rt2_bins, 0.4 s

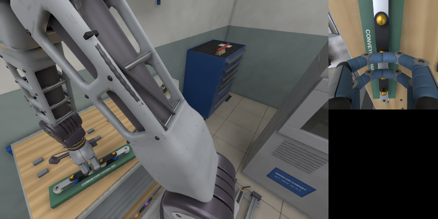R 646 124 72, 0 0 -100, 98 -19 0, 0, tips 18 -5 128, 18 5 129, -18 4 130, -18 -5 130. Base. Camera 242 127 604, 51 -57 -65, -74 -67 0

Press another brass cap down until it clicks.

0 128 128 113 128 128 128 255 128 128 128 128 128 129 128 127 127 128 128 128 128 128 128
